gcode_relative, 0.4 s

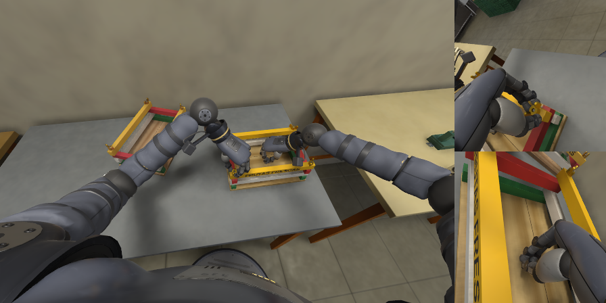R 532 -79 28, 1 1 -100, 27 96 1, 0, tips 15 42 124, 23 50 125, 7 49 125, -10 42 56, -22 42 51. L 401 41 127, 1 0 -100, 31 95 0, 10, tips 15 -32 125, 24 -57 126, 6 -56 125, -9 -42 58, -22 -41 52. Base. Camera 116 14 624, 58 11 -81, 18 -98 0

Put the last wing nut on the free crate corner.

T2 G91 G1 X0.0 Y0.0 Z0.0 A0.0 B0.0 C0.0 S33.4
T2 M100 (thumb) -0.1 9.8 0.0
T2 M100 (index) 0.2 -13.8 0.0
T2 M100 (middle) 0.0 -13.7 0.0
T2 M100 (ring) 0.8 1.8 2.7
T2 M100 (little) 0.7 0.8 3.2
